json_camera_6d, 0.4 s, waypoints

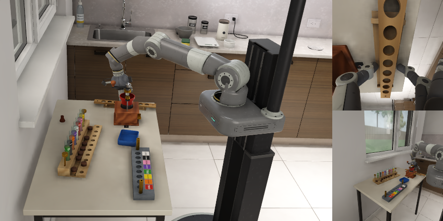R -234 -47 2320, 14 87 47, -1 -48 88, 48, tips 0 -37 176, 30 125 157, 0 35 178, -30 124 157. Base. Camera 1059, 9 -89 -45
{"arm": {"position": [-0.234, -0.047, 2.320], "rotation": [-0.990, 0.131, 0.060, -0.010, -0.476, 0.879], "gripper": 0.048, "thumb": [0.000, -0.037, 0.176], "index": [0.030, 0.125, 0.157], "middle": [0.000, 0.035, 0.178], "ring": [-0.030, 0.124, 0.157]}, "base": [0.000, 0.000, 0.000]}

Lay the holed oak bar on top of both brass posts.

{"arm": {"position": [-0.232, -0.048, 2.319], "rotation": [-0.996, -0.073, -0.046, -0.005, -0.482, 0.876], "gripper": 0.048, "thumb": [0.000, -0.037, 0.176], "index": [0.030, 0.125, 0.157], "middle": [0.000, 0.034, 0.179], "ring": [-0.030, 0.124, 0.157]}, "base": [0.000, 0.000, 0.000]}
